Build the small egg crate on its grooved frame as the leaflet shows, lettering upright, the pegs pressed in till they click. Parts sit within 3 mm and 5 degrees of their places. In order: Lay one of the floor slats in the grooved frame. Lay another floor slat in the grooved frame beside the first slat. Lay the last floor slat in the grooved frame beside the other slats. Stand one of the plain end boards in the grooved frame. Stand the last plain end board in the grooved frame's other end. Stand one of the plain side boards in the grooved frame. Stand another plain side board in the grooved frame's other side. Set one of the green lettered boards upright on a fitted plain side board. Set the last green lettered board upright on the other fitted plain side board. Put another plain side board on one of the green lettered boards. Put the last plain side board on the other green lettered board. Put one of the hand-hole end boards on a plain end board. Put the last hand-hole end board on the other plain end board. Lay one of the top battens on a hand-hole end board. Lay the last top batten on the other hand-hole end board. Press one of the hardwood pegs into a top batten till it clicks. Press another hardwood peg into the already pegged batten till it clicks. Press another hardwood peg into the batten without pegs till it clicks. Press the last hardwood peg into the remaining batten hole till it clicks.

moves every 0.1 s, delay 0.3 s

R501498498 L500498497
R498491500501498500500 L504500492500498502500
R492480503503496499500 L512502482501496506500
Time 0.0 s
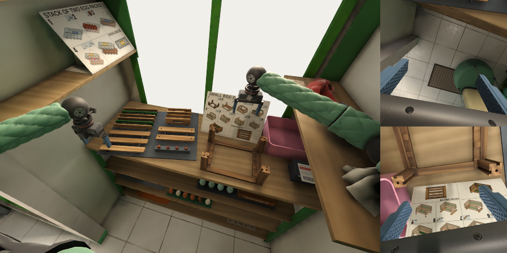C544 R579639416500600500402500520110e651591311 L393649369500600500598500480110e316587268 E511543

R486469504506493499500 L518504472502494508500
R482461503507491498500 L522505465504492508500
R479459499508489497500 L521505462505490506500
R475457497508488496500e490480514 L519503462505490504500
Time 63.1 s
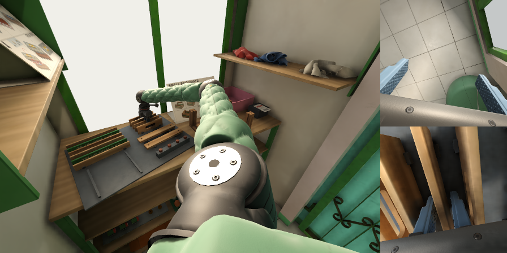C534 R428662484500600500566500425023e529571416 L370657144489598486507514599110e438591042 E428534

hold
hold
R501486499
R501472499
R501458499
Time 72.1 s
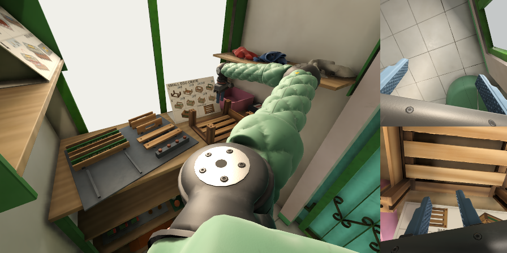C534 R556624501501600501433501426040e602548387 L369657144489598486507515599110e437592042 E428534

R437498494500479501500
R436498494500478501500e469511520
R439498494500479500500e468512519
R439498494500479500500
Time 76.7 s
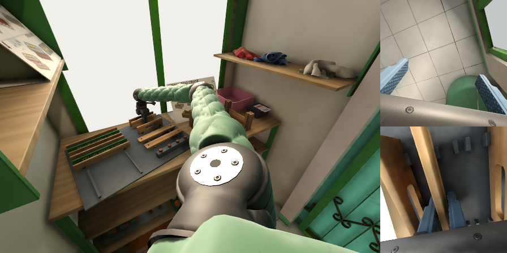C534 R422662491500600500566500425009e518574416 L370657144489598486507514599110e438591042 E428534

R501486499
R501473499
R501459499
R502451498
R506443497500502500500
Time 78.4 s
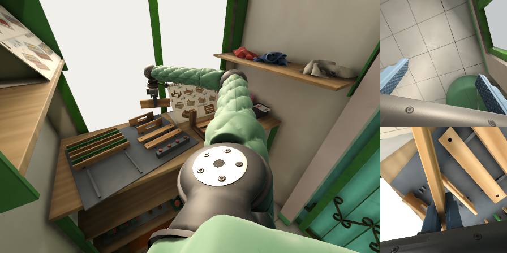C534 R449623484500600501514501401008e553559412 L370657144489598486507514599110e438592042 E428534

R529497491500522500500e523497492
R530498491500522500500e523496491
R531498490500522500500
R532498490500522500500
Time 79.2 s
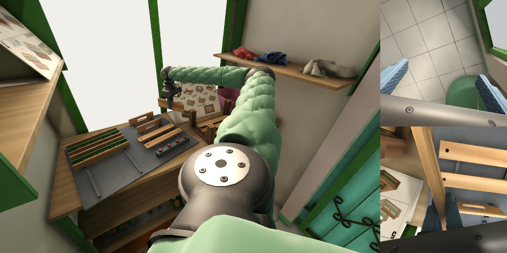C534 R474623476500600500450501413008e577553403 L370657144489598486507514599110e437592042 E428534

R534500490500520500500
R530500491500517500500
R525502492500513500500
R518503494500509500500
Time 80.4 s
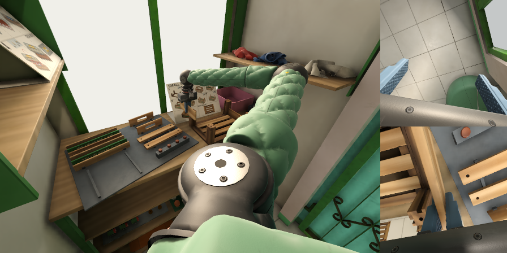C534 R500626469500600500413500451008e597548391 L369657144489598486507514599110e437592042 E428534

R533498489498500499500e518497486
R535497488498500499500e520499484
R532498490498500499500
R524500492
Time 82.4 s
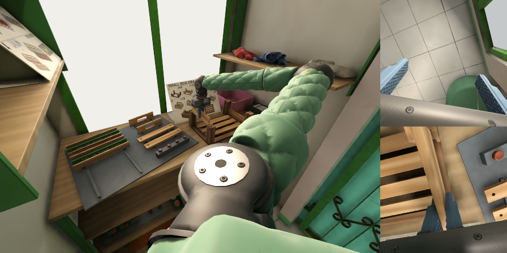C534 R520632463500600499413500451008e609545381 L369657145489598486507514599110e437592043 E428534

R501521499
R501531499e493506507
R501535499e492508508
R500535499e493507507
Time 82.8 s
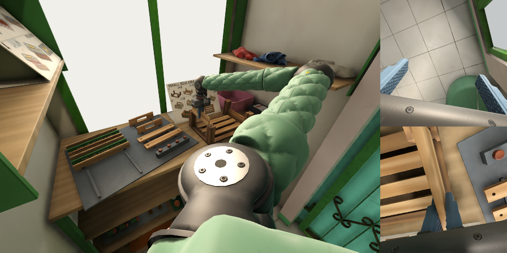C534 R520632463500600500413500451008e609545381 L369657144489598486507514599110e437592043 E428534

R500532499e490505509
R501527499e491504508
R501520499e492505507
R501512499
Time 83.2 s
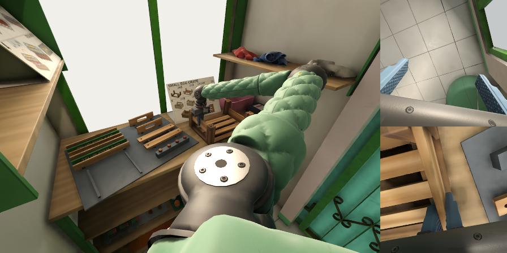C534 R520649463500600499413500451008e606548384 L369657144489598486507514599110e437592043 E428534

R501507499500500500514
R501503498
hold
hold
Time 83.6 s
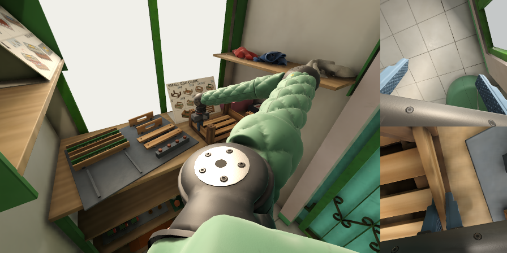C534 R520658464500600499413500451008e604549386 L369657144489598486507514599110e437592042 E428534

hold
hold
R500484499
R500468499
R501454499e510495491
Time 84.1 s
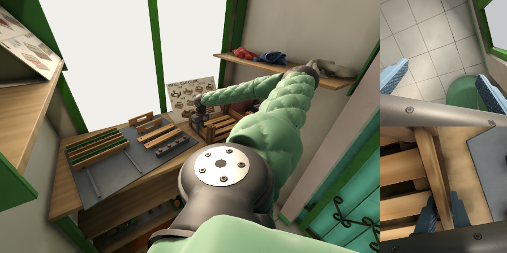C534 R520660463500600499413500451022e603549386 L369657144489598486507514599110e437592043 E428534

R501447498e511495490
R498440497500499500500e511496490
R491440495500497500518
R472455488500492500500
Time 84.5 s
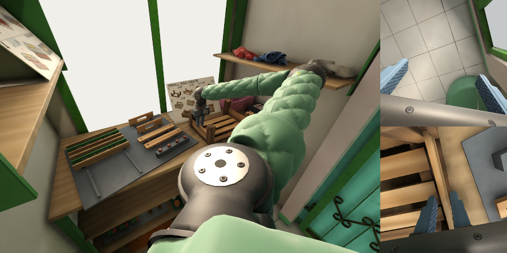C534 R520649463500600500413500451022e606547384 L369657144489598486507514599110e437592042 E428534

R453474480500486500500
R441488475500482500500e476506521
R441494474500480500500e474508522
R443497474500479500500e473509522
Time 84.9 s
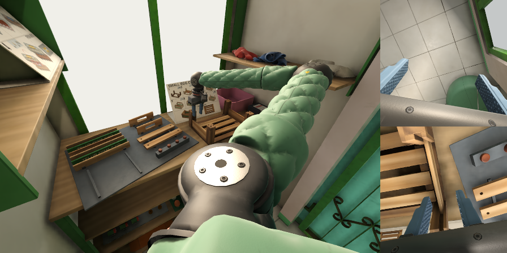C534 R512625460500600500417500444040e608545381 L369657145489598486507514599110e436593043 E428534

R445498474500478500500
R446498475500478500500
R447498476500478501500
R449498477500479501500
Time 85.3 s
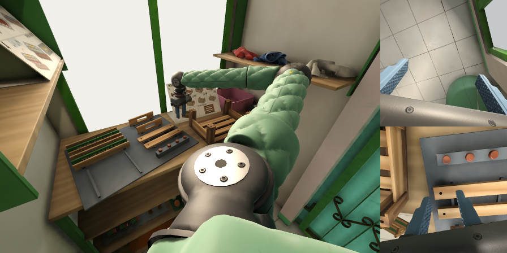C534 R487623450501600500438501422040e599548390 L369657144489598486507515599110e437592043 E428534

R450498477500479500500
R450498477500478500500
R449498478500478500500
R451498478500479500500
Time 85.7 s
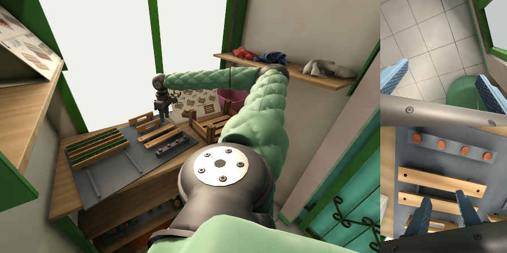C534 R465623440500600500465500406040e585551399 L370657144489598486507514599110e437592043 E428534

R451498477500478501500
R451498478500478501500
R449498477500478500500
R448498476500479500500
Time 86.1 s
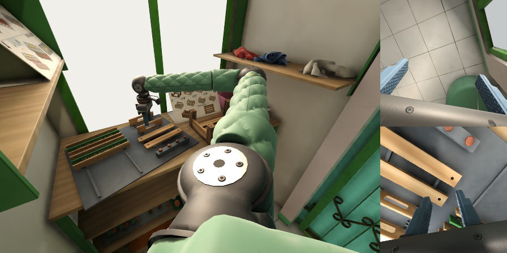C534 R443623431501600500498500400040e568555408 L370657144489598486507515599110e437592042 E428534

R447499476500479500500e445511513
R444499475500479501500e441508510
R442497474500479501500e439510507
R445501475500481500500e439513504
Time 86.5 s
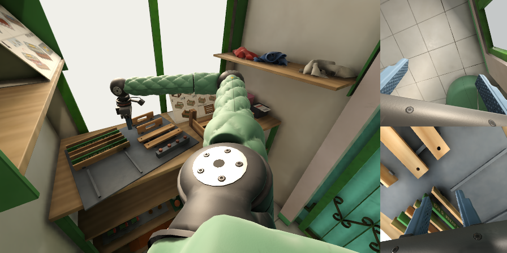C534 R420623422501600500530500405040e549560414 L370657144489598486507515599110e438592042 E428534

R450506477500483500500e445510502
R461513482501487501500e456508500
R472517487501492501500e465512498
R484518492500495501500e477509498
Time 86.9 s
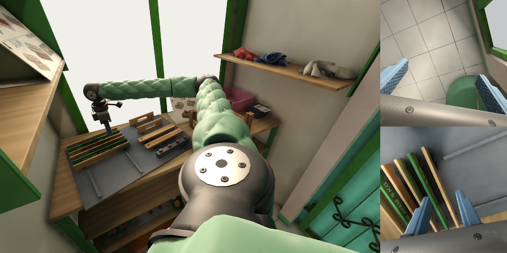C534 R399624413501600500555499416040e525565417 L370658144489598486507514599110e438592042 E428534

R494516497
R500509499
R500501499
hold
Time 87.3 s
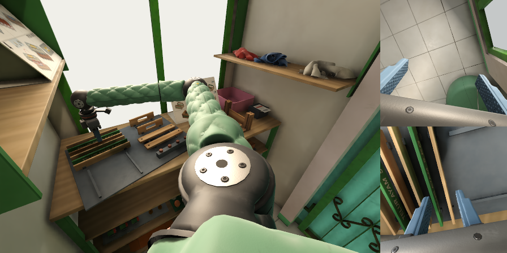C534 R386632407500600500566500425040e512568417 L371658144489598486507514599110e439591042 E428534

hold
R501512499500500500483
R501526500
R501536500
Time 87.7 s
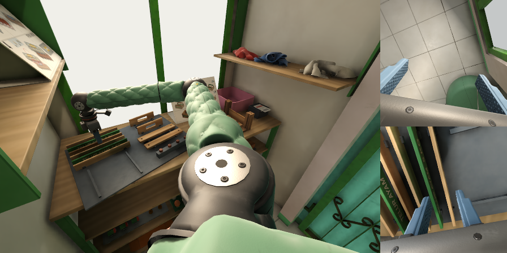C534 R385634407500600500566500425040e511569417 L371657144489598486507514599110e438591042 E428534

R501538500
R501536500
R501531500
R501525499e489508498
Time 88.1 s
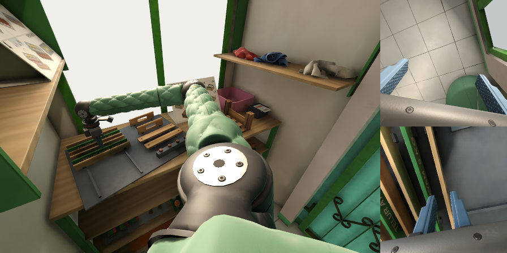C534 R385646407500600500566500425023e510572416 L371657144489598486507514599110e438591042 E428534

R500518499e492503499
R500511500e493503499
R501506500
R501502499
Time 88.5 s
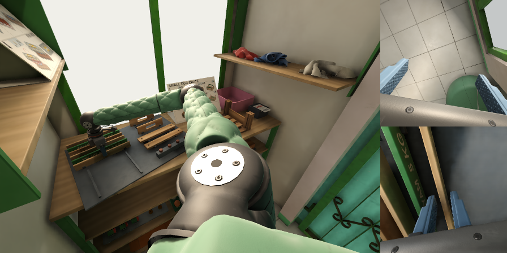C534 R385659407500600500566500425023e508576416 L371657144489598486507514599110e438591042 E428534

hold
R501498500
R501498500500500500477
hold
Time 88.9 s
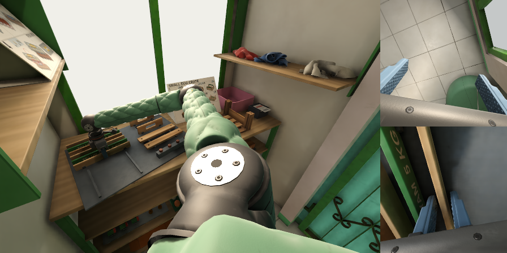C534 R385662407500600500566500425023e508576416 L371657144489598486507514599110e438591042 E428534

hold
hold
hold
hold
hold
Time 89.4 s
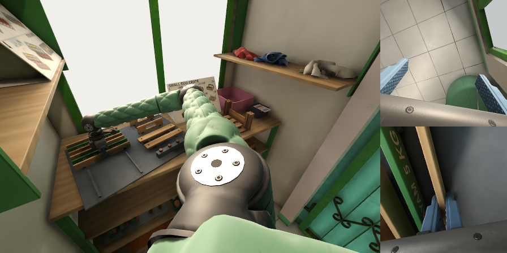C534 R385662407500600500566500425009e508576416 L371657144489598486507514599110e438591042 E428534

hold
hold
R501499500
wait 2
R500487500
R500473500
R501458500
R503449501
R508442504
R515440509
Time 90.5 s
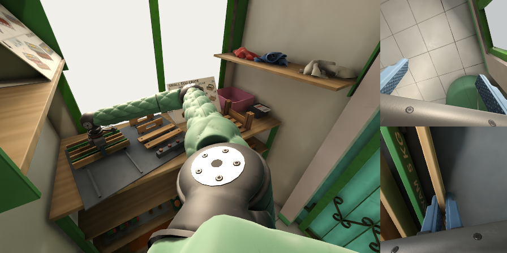C534 R385657407500600500566500425008e508575416 L371657144489598486507514599110e438591042 E428534

R528447517500501500500e523483502
R540458525500502500500e535484501
R548475531500502500500e542487500
R554488534500502499500
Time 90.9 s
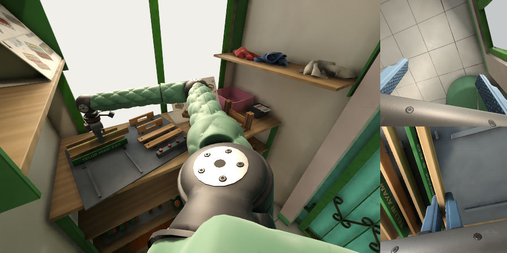C534 R388634409500600500566500425008e514569417 L371657144489598486507514599110e438591042 E428534

R555495535
R555497536500502500500
R555499535500503500500
R555498534
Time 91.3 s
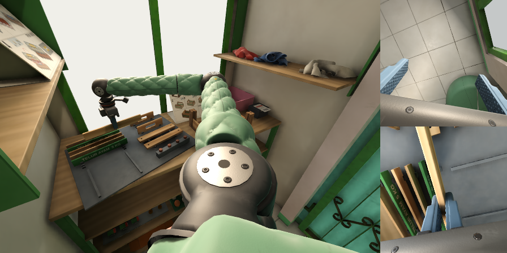C534 R404622420499600500564501424008e534562416 L370657144489598487507514599110e438591042 E428534

R555498534500502500500
R555498535500503500500
R556498536
R555498535501502500500
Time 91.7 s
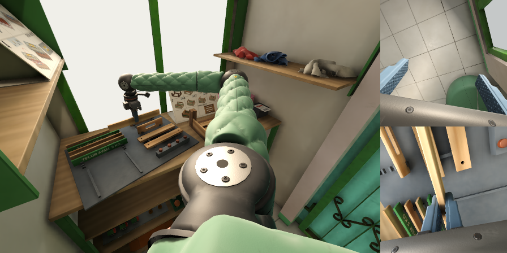C534 R428622435500600500562500421008e555559412 L370656144489598486507514599110e438591042 E428534

R556498535501503500500
R556498535500503499500
R555498534500503499500e523496489
R556498536501503500500e523497488
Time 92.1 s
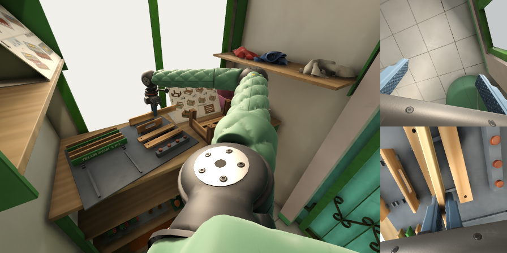C534 R454622453500600500559500419008e572554406 L370656144489598486507514599110e437591042 E428534

R556497536501502500500e520496489
R556498535500502500500e517497490
R556497535500503500500e516497490
R555498534e511497493
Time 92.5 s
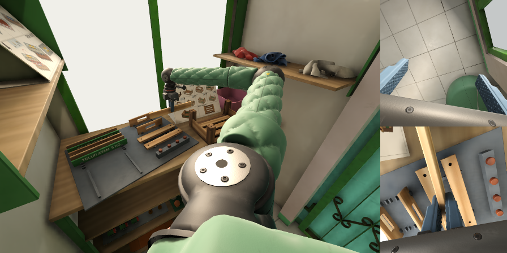C534 R478622468500600500555500417008e584552400 L370657144489598486507514599110e437592042 E428534

R554497534501502500500e509497494
R555498535501502500500e506499496
R553498533501502500500e503501499
R550499531501502499500e500503501
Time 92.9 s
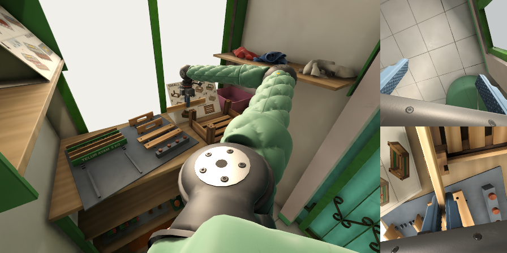C534 R502622484500600499553500415008e591550396 L369657144489598486507514599110e437592042 E428534

R542500526501502499500e497502503
R534502521
R522503513
R513505507
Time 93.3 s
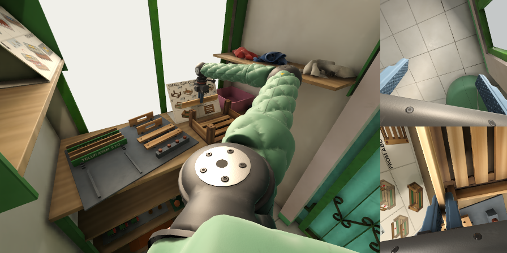C534 R525623499500600500550500413008e593551394 L369657144489598486507514599110e437592042 E428534

R506503503
R502499500
hold
hold
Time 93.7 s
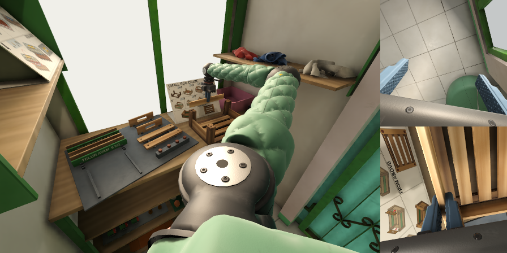C534 R535625505500600500549500413008e592551394 L369657144489598486507514599110e437592042 E428534

hold
R501498499
R507499502
R517500506501501498500
R519503507
R514506505501500498500
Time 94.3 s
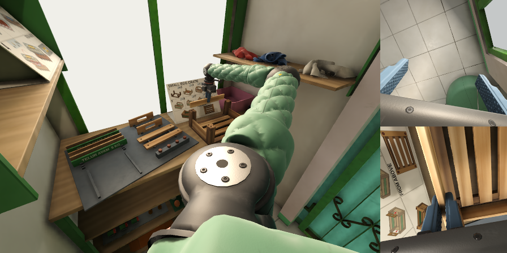C534 R536626506500600500549500413008e592551394 L369657144489598486507514599110e437592042 E428534

R508507502501500499500
R503506500
R501505499
R499503498
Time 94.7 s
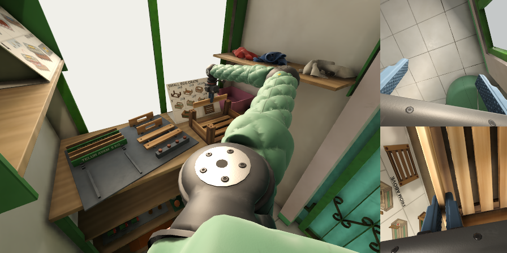C534 R542628509503600501549500413008e592551395 L369657144489598486507514599110e437592042 E428534

R499502498
R500502498500500501500
R501501499499500502500
R501501499499500502500
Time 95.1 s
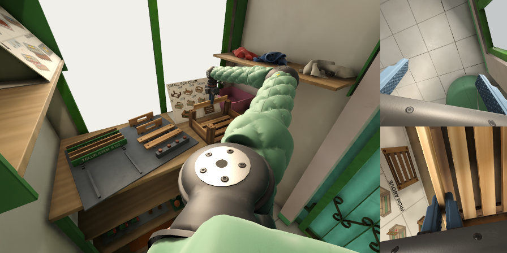C534 R543631509503600502548500413008e592551395 L369657144489598486507514599110e437592042 E428534

R501500499499500502500
hold
hold
hold
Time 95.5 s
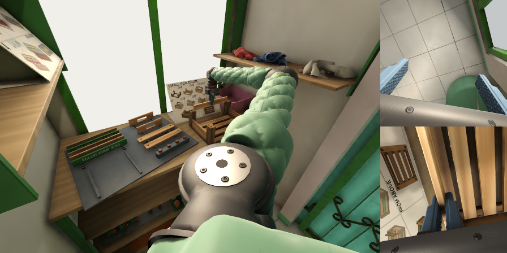C534 R542632509501600501549500413008e591552395 L369657144489598486507514599110e437592042 E428534

hold
hold
R501498498
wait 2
R501509498
R501521499
R500530499
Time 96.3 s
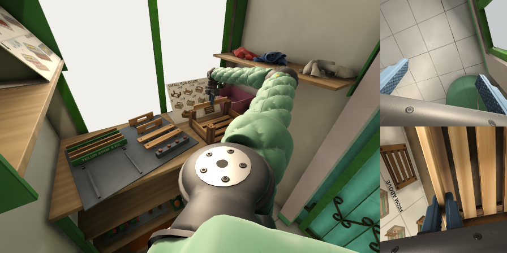C534 R543633509500600500549500413008e591552395 L369657144489598486507514599110e437592042 E428534

R500535499
R500536499
R501533499
R501526498
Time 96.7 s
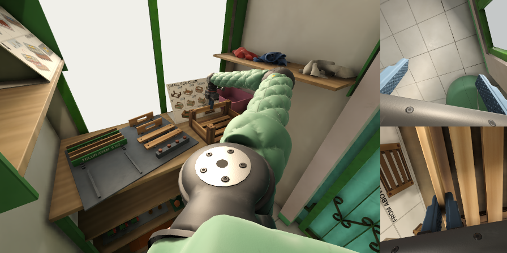C534 R542643509500600500549500413008e589553396 L369657144489598486507514599110e437592042 E428534

R501520498e492508505
R501513499
R501506499500501500514
R501502499
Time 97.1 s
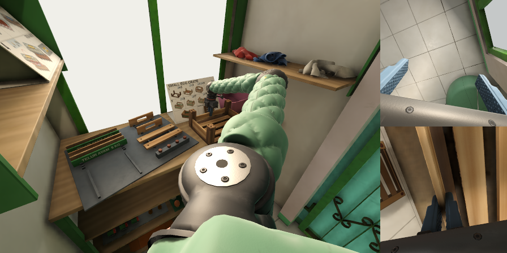C534 R543657509500600500549500413008e585555399 L369657144489598486507514599110e437592042 E428534

R501500499500500500500
hold
R500498498
hold
